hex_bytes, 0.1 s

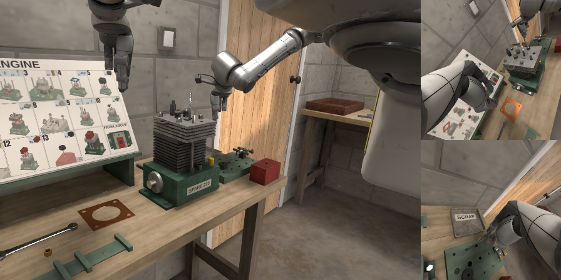R 31 226 997, -1 100 8, -2 -8 100, 0, tips 17 41 133, 18 60 135, 7 48 68, -11 47 61. L -186 71 610, 0 100 0, 20 0 -98, 11, tips 15 -31 134, 17 -70 136, 6 -47 80, -11 -43 71. Base. Camera 422, 2 29 96, 100 -6 0

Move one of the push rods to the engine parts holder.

7FD80280F800800800FFF800800800800800800800800800800800800800800800800800800E56800800800800800800800800800800800800800800800
